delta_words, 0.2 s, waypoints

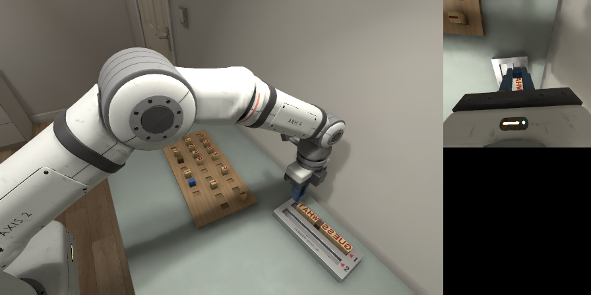R 224 495 387, 1 100 0, 82 -1 58, 19. Base. Camera 1417, 1 65 76, 100 -1 0

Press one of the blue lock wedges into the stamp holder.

R down 1 close 10 B500500500
